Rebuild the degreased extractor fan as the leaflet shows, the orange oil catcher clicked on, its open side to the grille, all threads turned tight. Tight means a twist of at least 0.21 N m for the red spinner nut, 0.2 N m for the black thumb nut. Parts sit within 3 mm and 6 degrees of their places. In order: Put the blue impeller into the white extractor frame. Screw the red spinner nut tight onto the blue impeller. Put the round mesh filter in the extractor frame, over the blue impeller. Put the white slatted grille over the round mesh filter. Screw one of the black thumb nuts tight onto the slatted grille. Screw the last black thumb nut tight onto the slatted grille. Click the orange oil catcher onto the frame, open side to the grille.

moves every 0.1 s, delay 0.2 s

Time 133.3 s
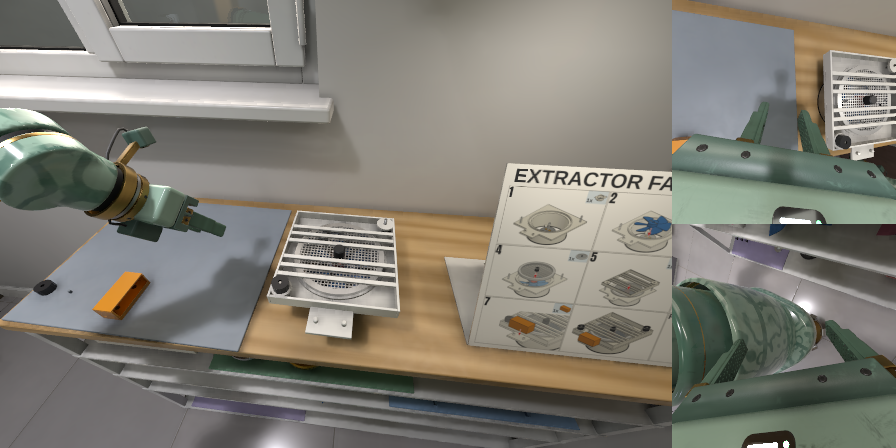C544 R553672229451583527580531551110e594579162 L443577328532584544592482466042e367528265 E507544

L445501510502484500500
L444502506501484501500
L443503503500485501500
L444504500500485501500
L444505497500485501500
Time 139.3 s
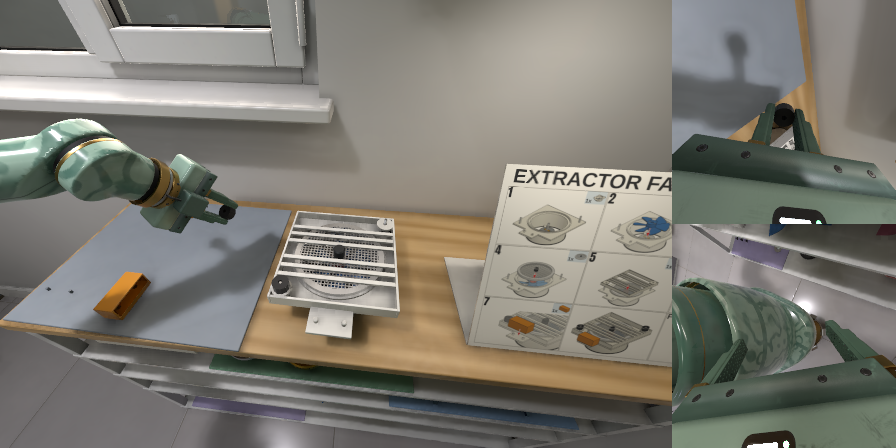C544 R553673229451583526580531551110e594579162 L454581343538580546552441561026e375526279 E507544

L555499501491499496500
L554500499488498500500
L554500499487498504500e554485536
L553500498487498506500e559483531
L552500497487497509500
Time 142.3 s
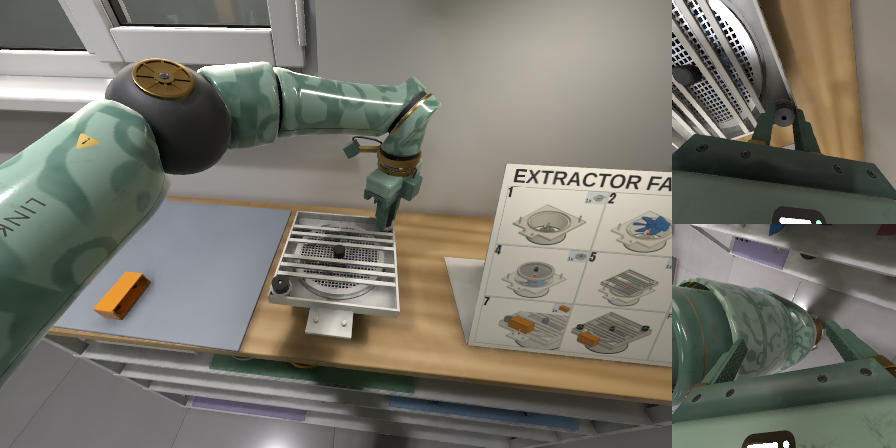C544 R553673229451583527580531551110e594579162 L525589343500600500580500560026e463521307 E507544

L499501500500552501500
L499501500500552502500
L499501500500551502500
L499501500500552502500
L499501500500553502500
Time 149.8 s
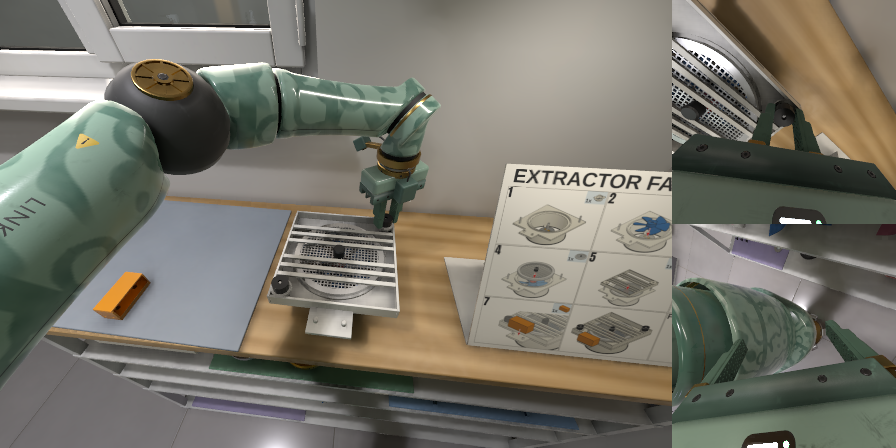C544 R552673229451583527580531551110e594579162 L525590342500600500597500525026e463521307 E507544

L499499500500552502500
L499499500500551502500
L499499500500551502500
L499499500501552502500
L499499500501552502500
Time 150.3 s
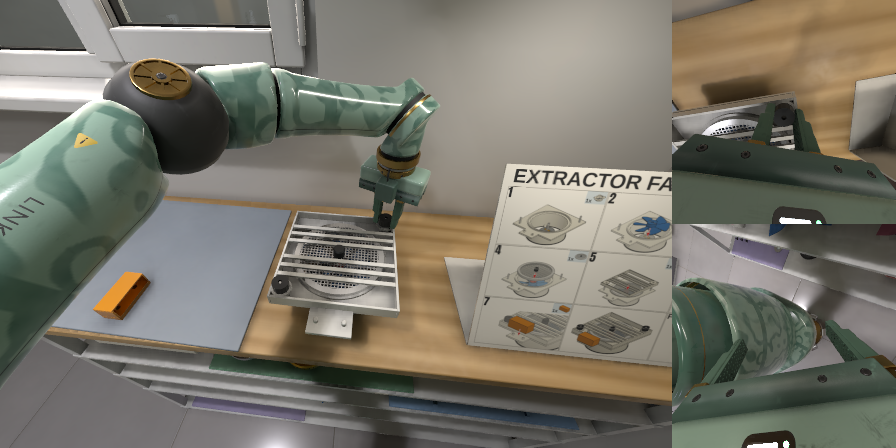C544 R552673229451583527580531551110e594579162 L525590343501600499574499433026e463521307 E507544

L499499500501551502500
L499499500501552502500
L499499500501552502500
L500499500501551502500
L500499500501551502500
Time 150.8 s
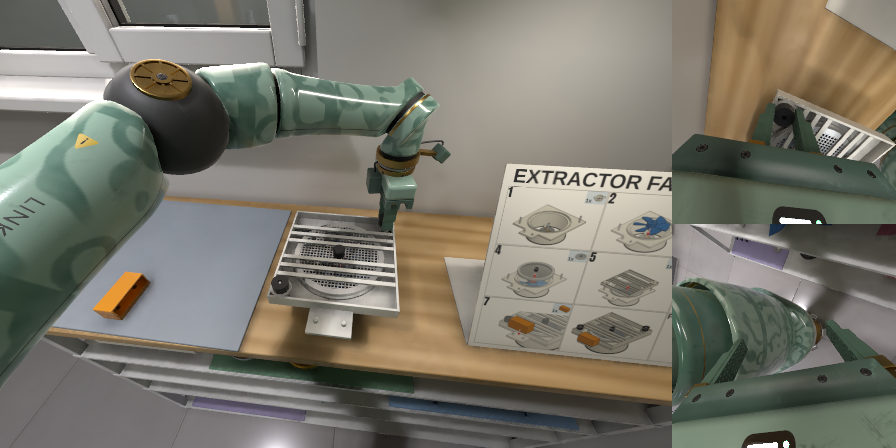C544 R552673229451583526580531551110e594579162 L525590342501600499485499401026e463521307 E507544

L500499500501551501500
L499499500501551501500
L499499500501552501500
L499499500500552501500
L500499500500551502500
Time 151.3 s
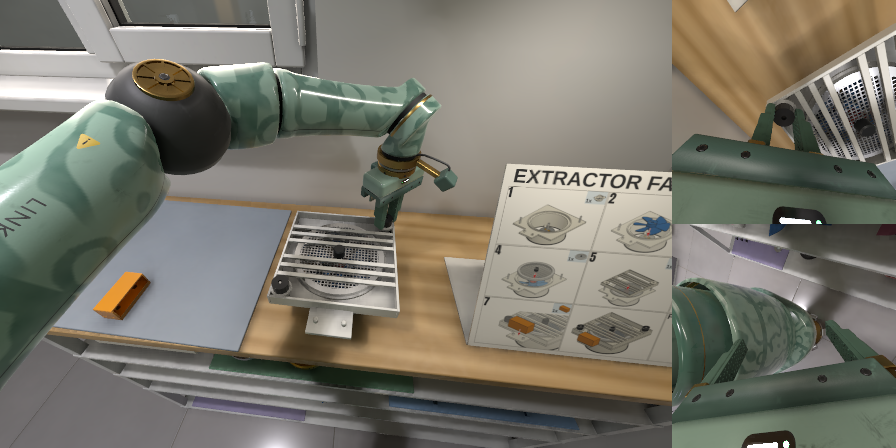C544 R552673229451583526580531551110e594579162 L525590342500600500410500457026e463521307 E507544

L499499500500551502500
L499499500500547502500
L499499500500530501500
L499499500500511501500
hold
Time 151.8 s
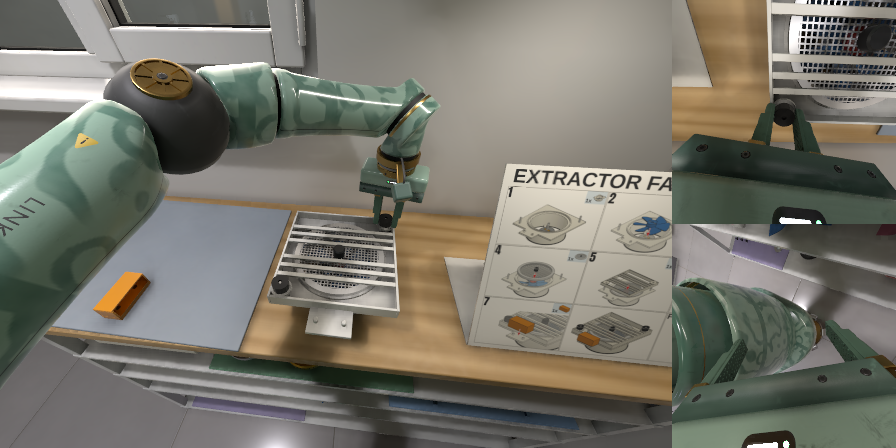C544 R552673229451583527580531551110e594579162 L525590343501600500411501545026e463521307 E507544

hold
L499499500501499501510
hold
L500500499500500501500
hold
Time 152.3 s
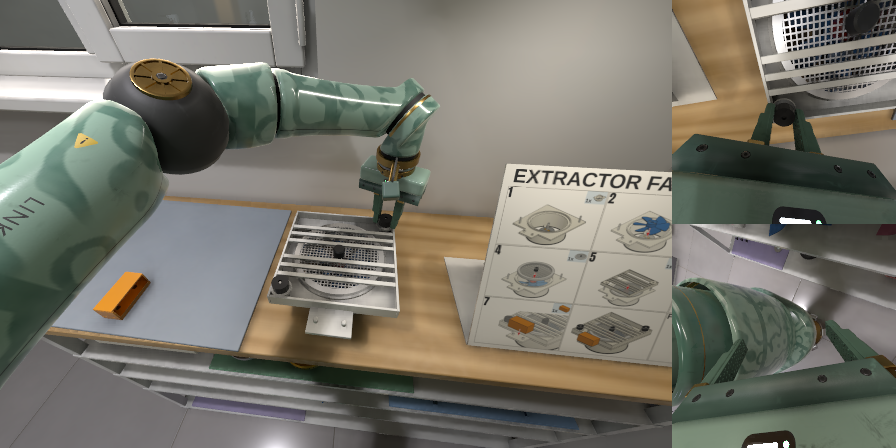C544 R552673229451583527580531551110e594579162 L525590343501600500413501549036e463521307 E507544

L500500499500496500500
L499499500500478500500
L500499500500459499500
L500500499500450499500
L500500499500449499500
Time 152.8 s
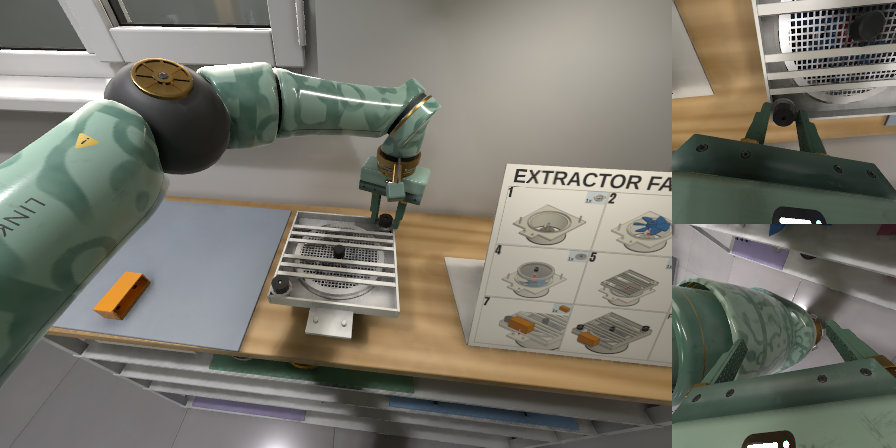C544 R553673229451583527580531551110e594579162 L525590343500600500404500527036e463521307 E507544

L500499500500449499500
L500499500501449499500
L500500499501449499500
L500499500500448499500
L500499500500448498500
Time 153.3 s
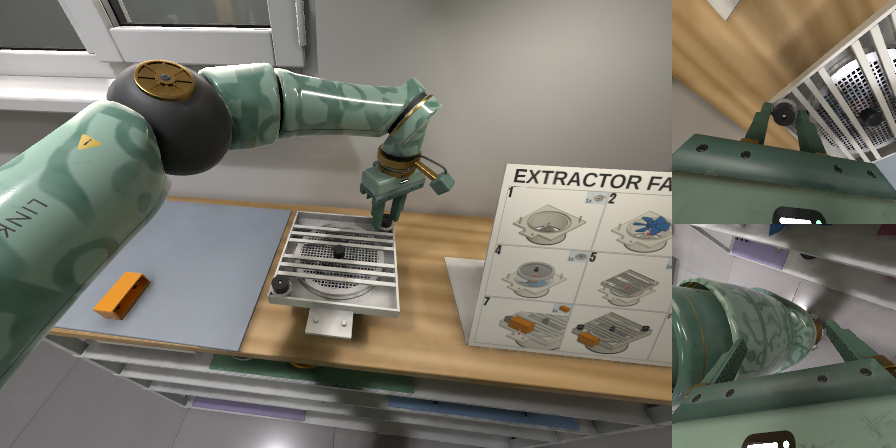C544 R553673229451583526580531551110e594579162 L525590343499600500423500436036e463521307 E507544

L500500499501448499500
L499500499500449499500
L500499500500449499500
L500499500500449499500
L500500500501449499500
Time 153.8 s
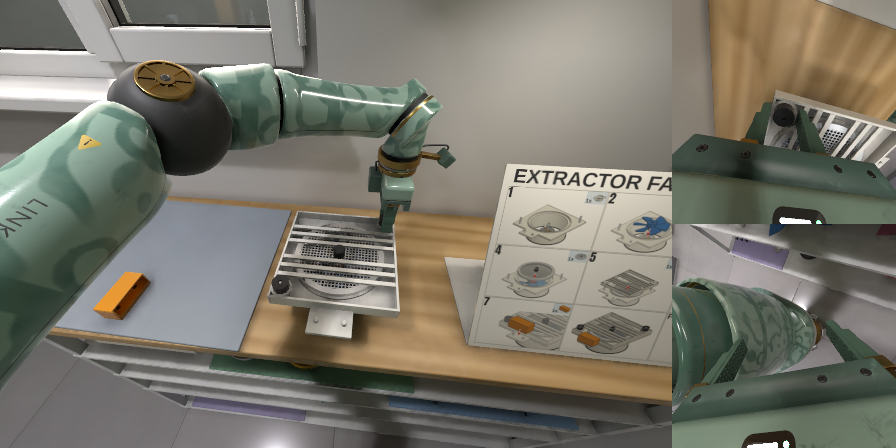C544 R552673229451583527580531551110e594579162 L525590343500600500511500401036e463522307 E507544

L499500500501448499500
L499500500500449499500
L500499499500449499500e501498499
L500499499501449499500
L500499499501449499500
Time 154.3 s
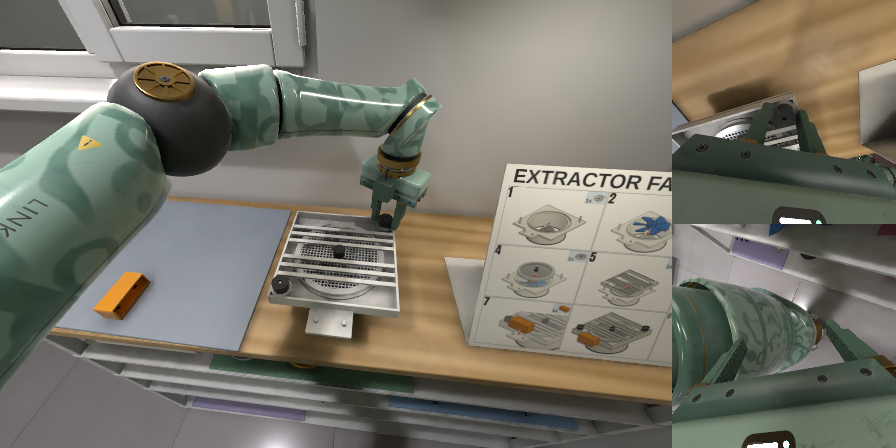C544 R553673229451583526580531551110e594579162 L525590343500600500589500454036e464521307 E507544

L500500500500448499500
L500500500500448499500
L500499500500449499500
L500499500500449499500
L500500499501448499500
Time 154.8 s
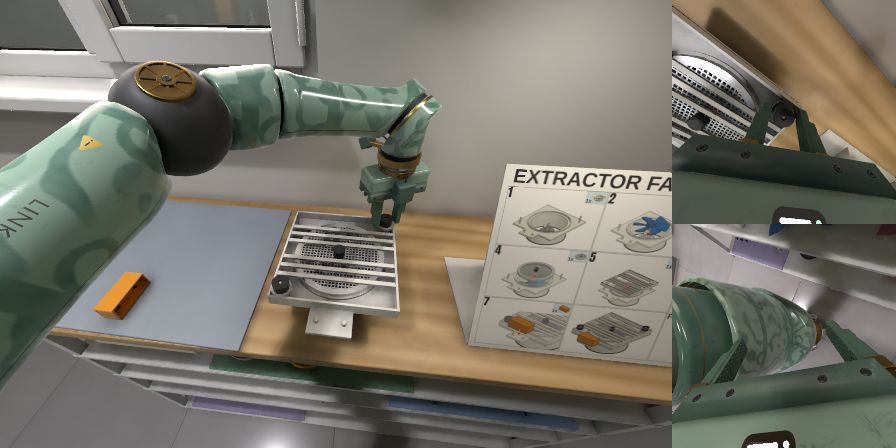C544 R553673229451583526580531551110e594579162 L525590343499600500588501548036e464521307 E507544

L500500499501449499500
L499499500500448499500
L499499500500448499500
L500500500500453499500
L500500499500470499500
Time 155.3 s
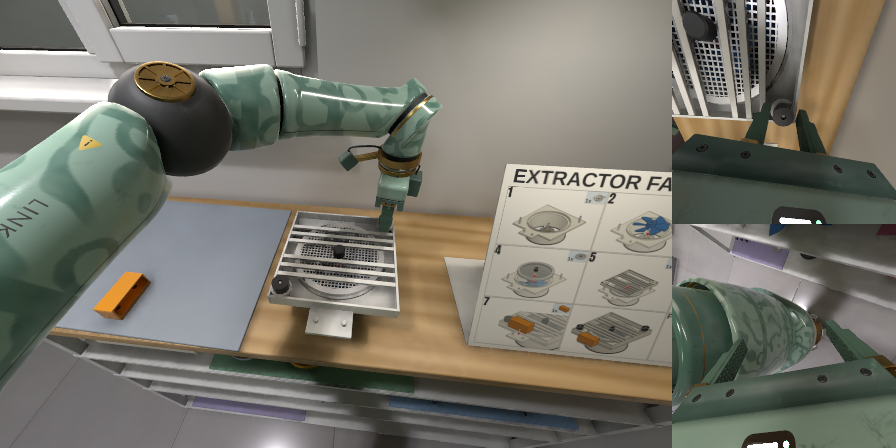C544 R553673229451583527580531551110e594579162 L525590343500600500518500598036e463522307 E507544

hold
hold
L500499500500500500464
hold
hold
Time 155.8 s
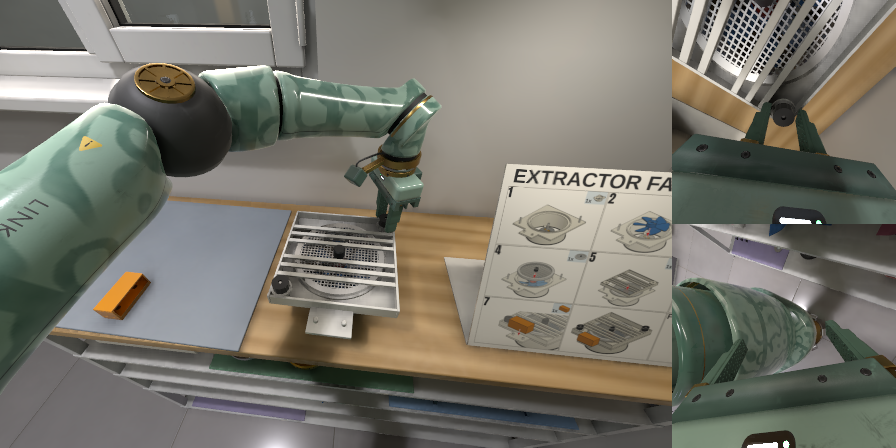C544 R553673229451583527580531551110e594579162 L525590343500600500472500596035e463522307 E507544

hold
L499499500501504500500
L499499500500522500500
L500499500500541501500
L500499500500550501500
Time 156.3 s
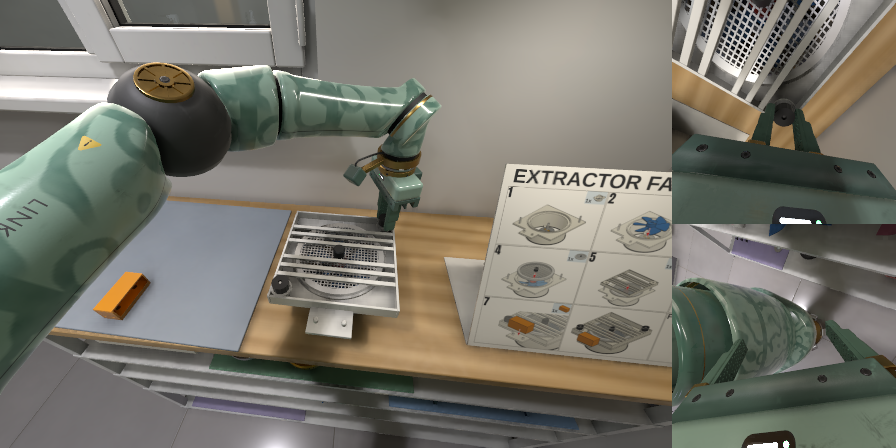C544 R552673229451583526580531551110e594579162 L525590343500600500487500599026e463522307 E507544

L500499500501551501500
L499499500501551501500
L499499500501552502500
L500499501501552502500
L500499501500551501500
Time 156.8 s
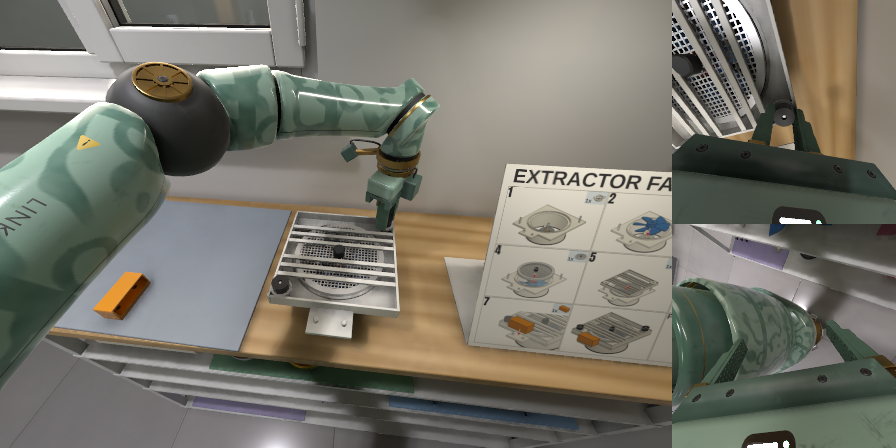C544 R552673229451583526580531551110e594579162 L525590343500600499574500567026e463522307 E507544

L500499501500552501500
L500499501500552501500
L500500501501551501500
L500500501501551502500
L500500501501552502500
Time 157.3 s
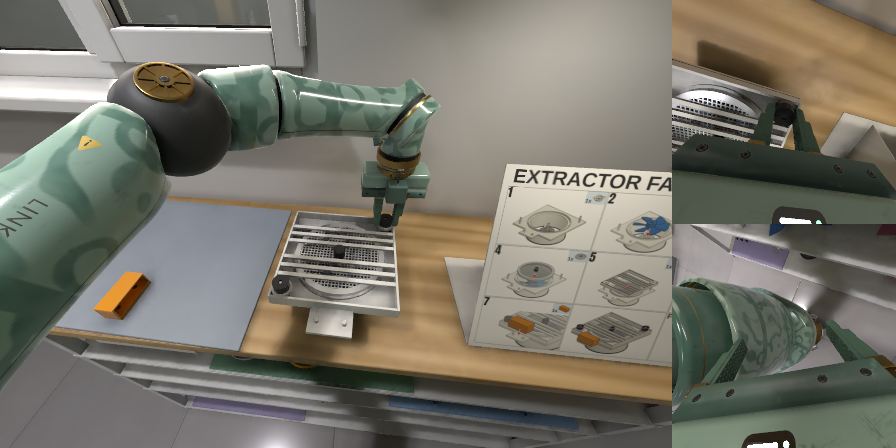C544 R553673229451583527580531551110e594579162 L525590343501600500597499476026e463522307 E507544

L500500500500552502500
L500500500500552502500
L500500500501551502500
L500500500501552502500
L500500500501551502500
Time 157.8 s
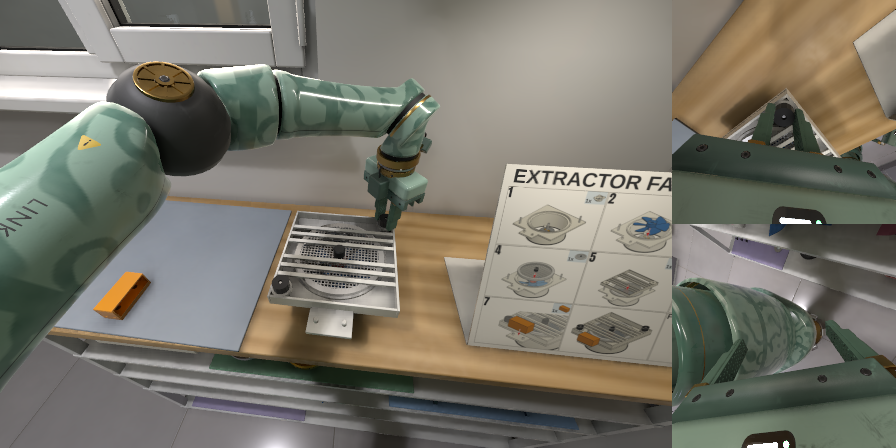C544 R553673229451583527580531551110e594579162 L525590343500600499534499406026e463522307 E507544

L500500500501551501500
L500500500501552501500
L500500500501552501500
L500500500501551502500
L500500500501551502500
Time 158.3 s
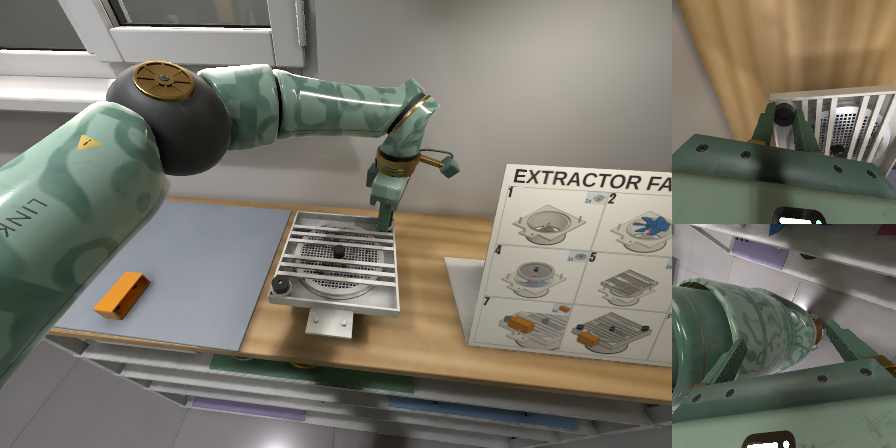C544 R553673229451583527580531551110e594579162 L525590343500600499441500419026e463521307 E507544

L500500500500551501500
L500500500500551501500
L500500500500551501500
L500500500500552502500
L500500500500548502500
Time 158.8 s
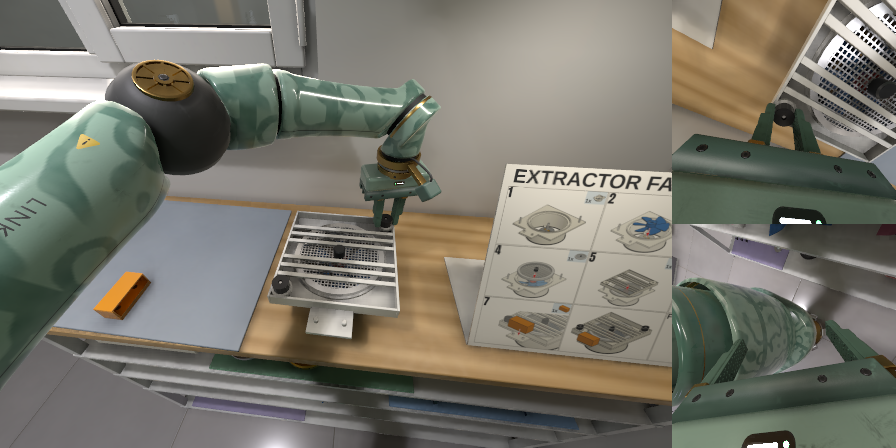C544 R553673229451583527580531551110e594579162 L525590343501600500400501504026e463521307 E507544

L500500500500530502500
hold
hold
hold
L500500500500500501510
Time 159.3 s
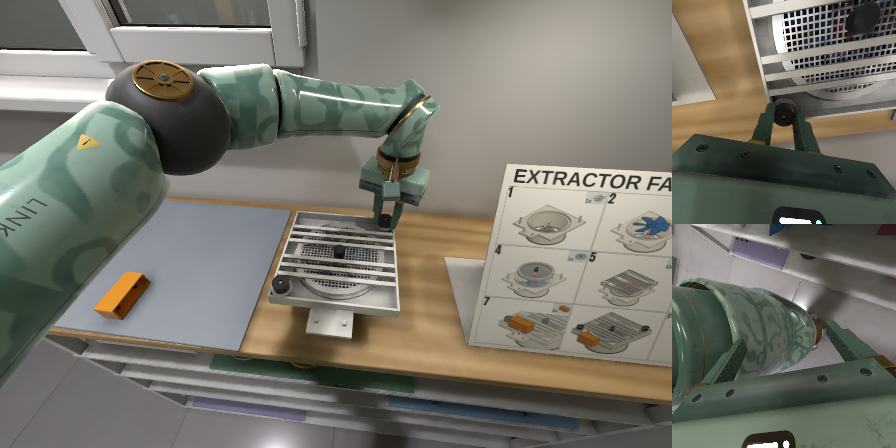C544 R553673229451583527580531551110e594579162 L525590343501600500413501549026e463521307 E507544

hold
hold
L499499500
L499499500501488500500
L500499500501467499500
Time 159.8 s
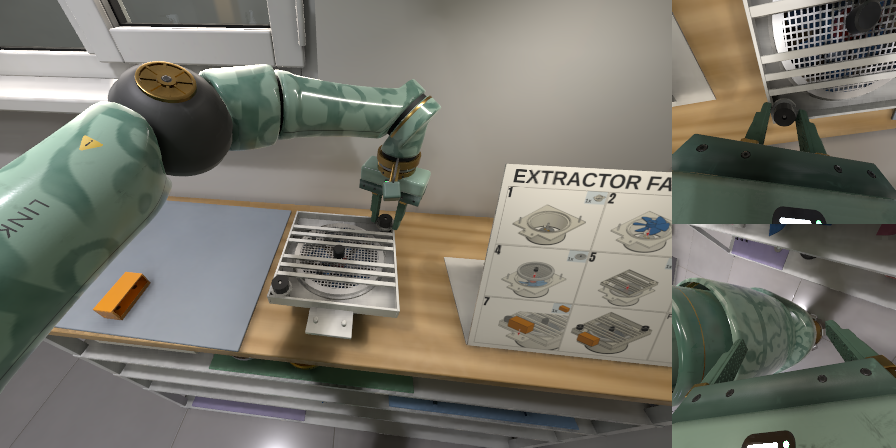C544 R553673229451583527580531551110e594579162 L525590343500600500413500549036e464521307 E507544

L500499499500453499500
L500499499500449499500
L500500500500449499500
L500500500500448499500
L500500499500449499500
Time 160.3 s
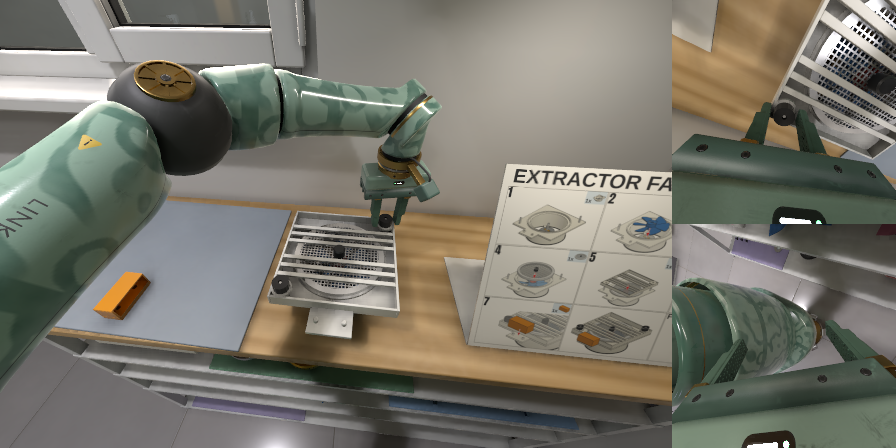C544 R553673229451583527580531551110e594579162 L525590343500600500405500470036e464521307 E507544

L500499499501449499500
L499499499501449499500
L499500500500449498500
L500500500500448498500
L500499500500449499500
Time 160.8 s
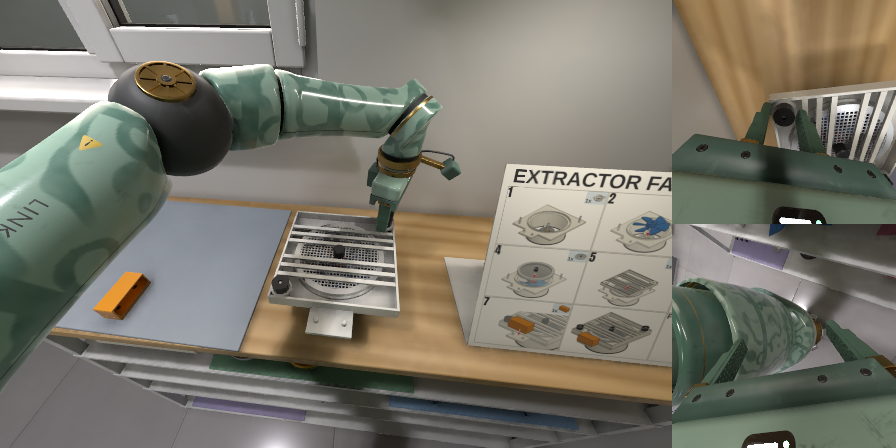C544 R553673229451583527580531551110e594579162 L525590343500600500472500404036e463522307 E507544

L500499500501449499500
L500500500501448499500
L499500500500449499500
L499500499500449499500e501497499
L500499499500448499500
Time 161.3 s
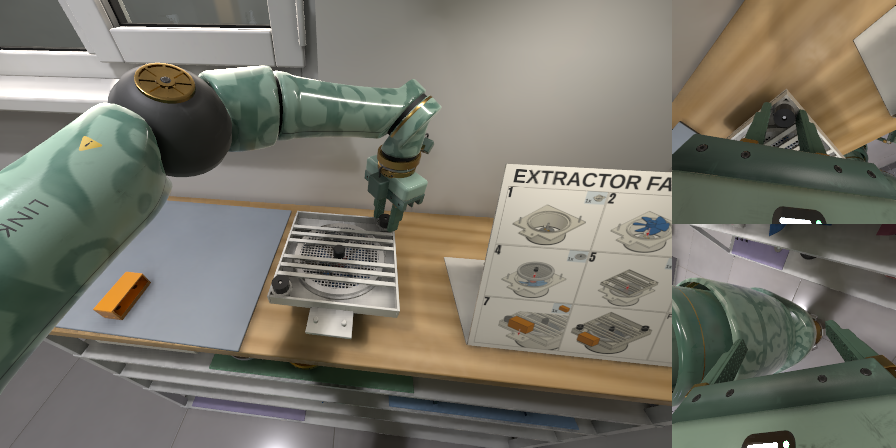C544 R553673229451583526580531551110e594579162 L525590343500600500564500423036e463522307 E507544

L501499499500448499500
L500500500500449499500
L499500500501449499500
L499499500501449499500
L500499500500449499500
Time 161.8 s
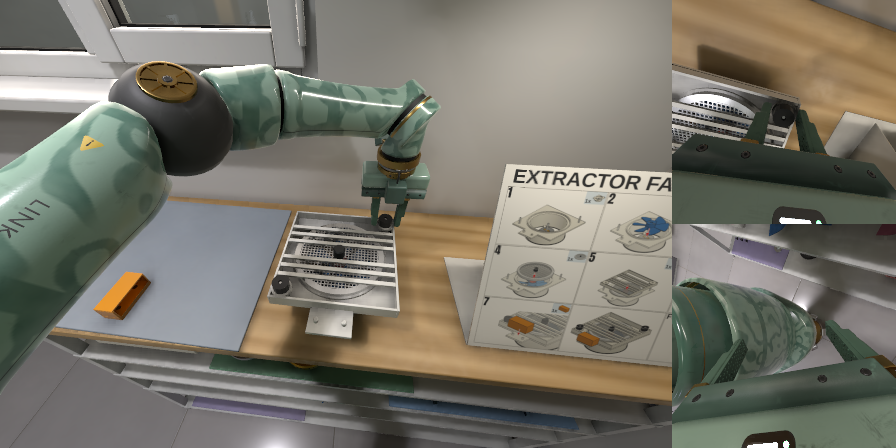C544 R553673229451583526580531551110e594579162 L525590343500600500599500511036e463521307 E507544

L500499499500449499500
L500500499500448499500
L500499500500460499500
L500500500500482500500
L500500499
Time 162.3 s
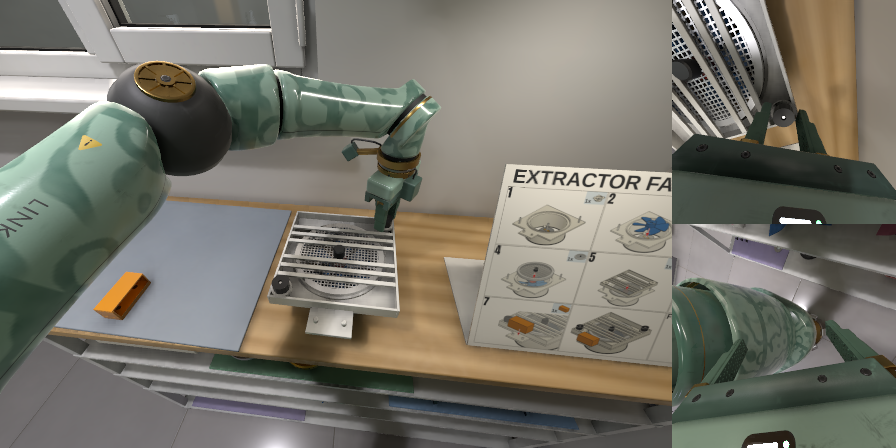C544 R553673229451583527580531551110e594579162 L525590343500600500552500585036e463522307 E507544

L500500499500500500500
L500499500500500500464
hold
hold
hold
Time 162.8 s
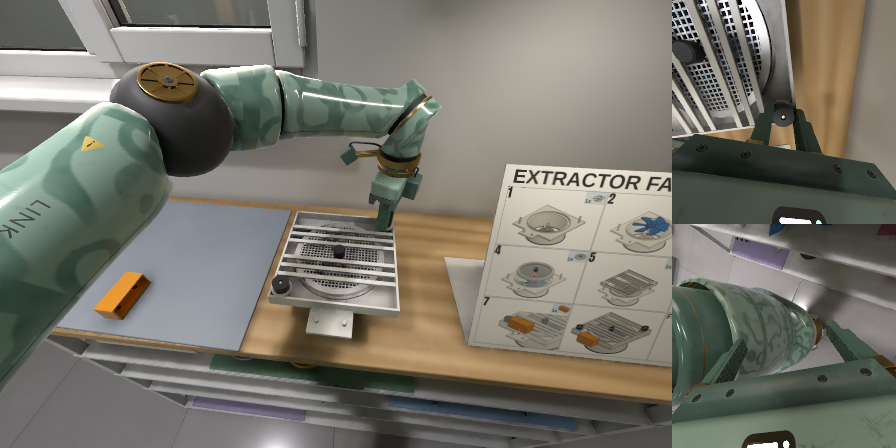C544 R553673229451583527580531551110e594579162 L525590343499600500548501588026e464522307 E507544

L500499500500512500500
L500500500500532500500
L500500500500545500500
L500500500500549501500
L500500500500550501500
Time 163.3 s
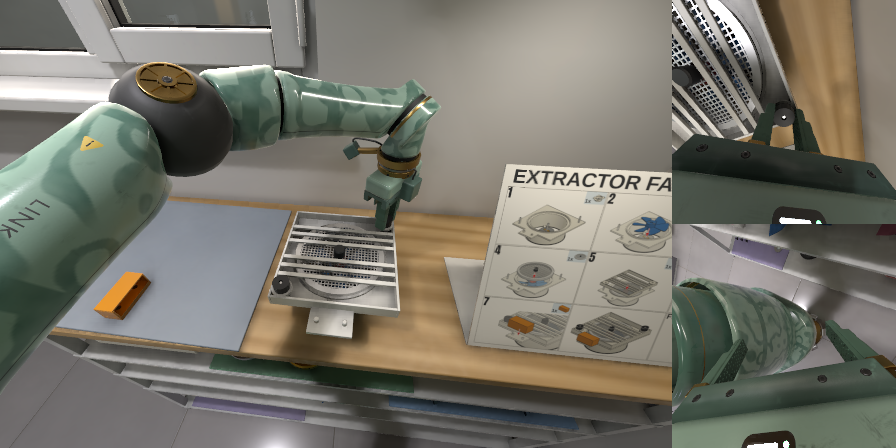C544 R553673229451583527580531551110e594579162 L525590343500600500579500561026e463522307 E507544

L500500500500550501500
L500500500500550502500
L499499500500549502500
L499499500500550502500
L499499500500550502500
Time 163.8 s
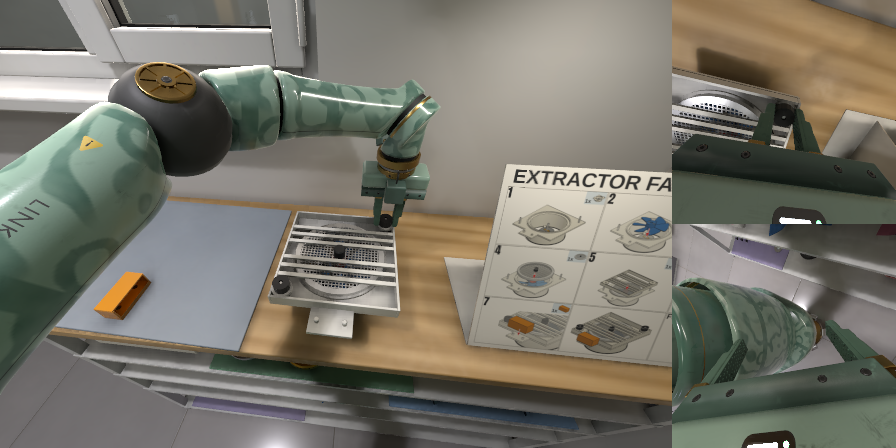C544 R553673229451583527580531551110e594579162 L525590343500600500596500470026e463522307 E507544

L499500500500550502500
L499500500501550502500
L499500500501550502500
L499499500501550502500
L499499500501550502500
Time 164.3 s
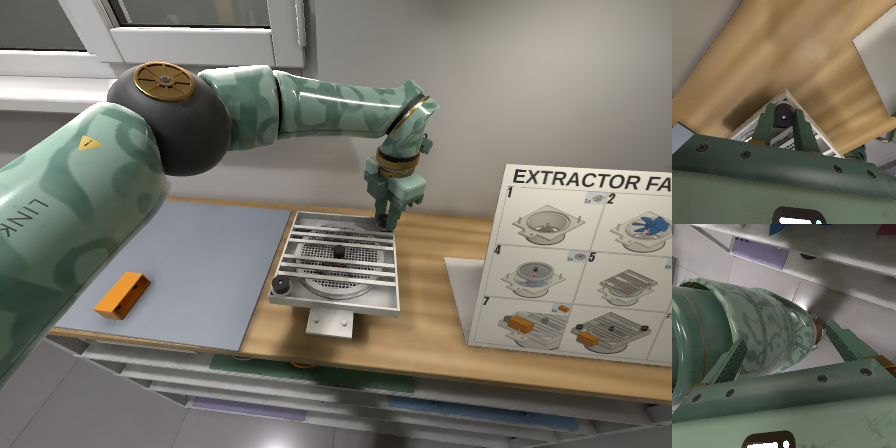C544 R553673229451583526580531551110e594579162 L525590343501600499531499405026e463522307 E507544

L499499500501550502500
L499499500501550502500
L499499500501550501500
L500499500501550501500
L500500500500550501500
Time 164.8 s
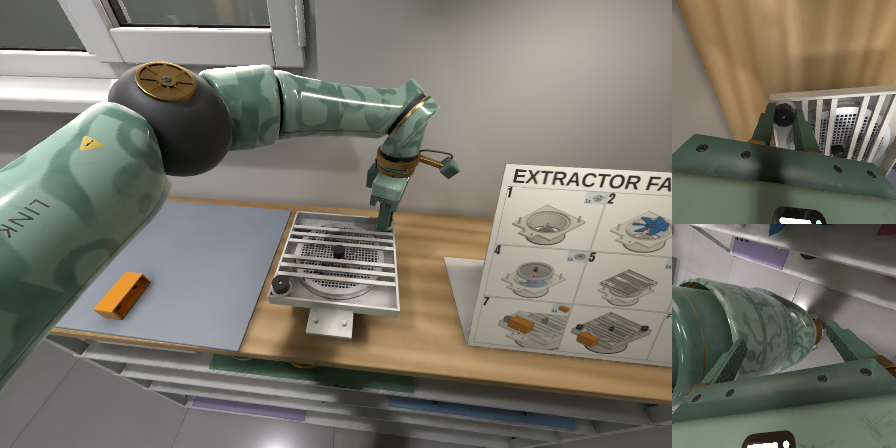C544 R552673229451583527580531551110e594579162 L525590343500600500441500419026e463522307 E507544

L500500499500551501500
L500500499500552501500
L500500499500541501500
L500500499500521501500
hold
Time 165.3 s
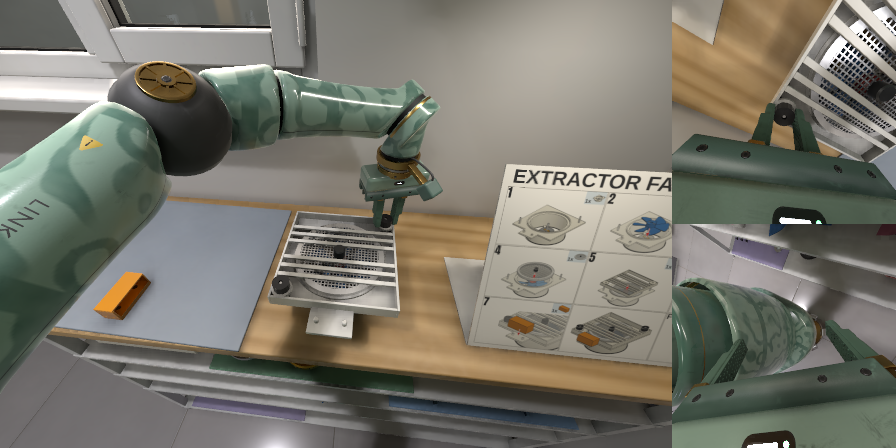C544 R553673229451583526580531551110e594579162 L525590343500600500400500493026e464522307 E507544

hold
L500500500500523500500
L500500500500541501500
L500499500500530501500
hold
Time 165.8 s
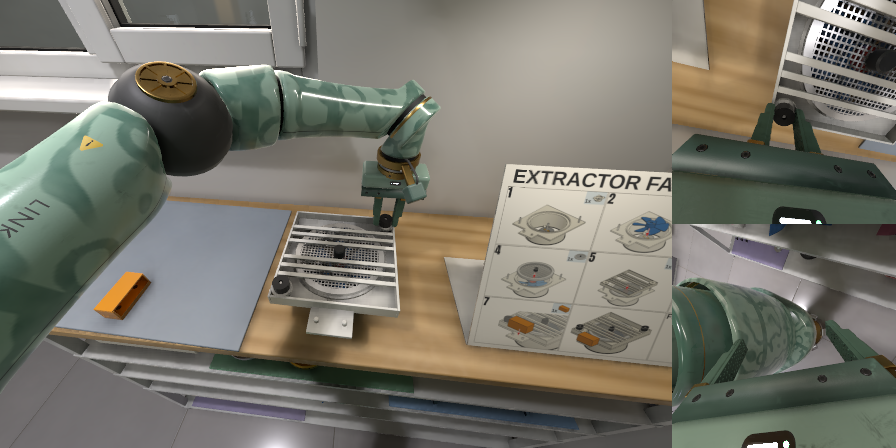C544 R553673229451583527580531551110e594579162 L525590343500600500404500528026e464522307 E507544

L499500500500502500500
hold
hold
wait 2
L499499500500499501512
hold
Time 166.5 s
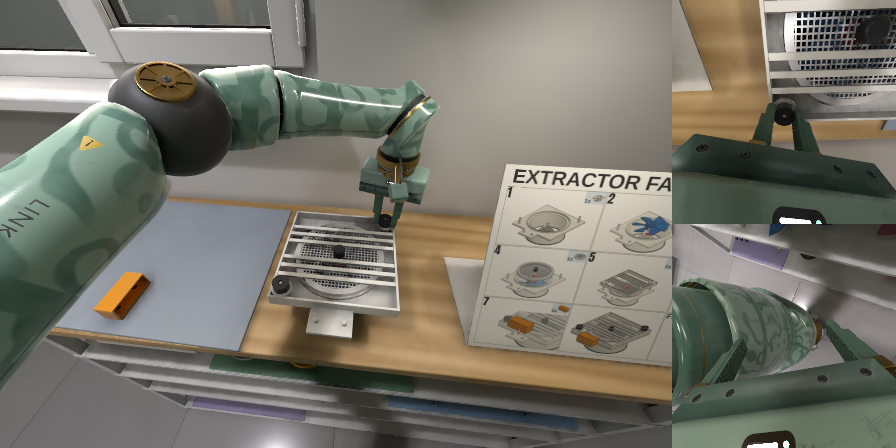C544 R552673229451583527580531551110e594579162 L525590343500600500407500537025e463522307 E507544

hold
L500500499500500500500
L500500499500492500500
L500499499500479500500
L500498500500470499500
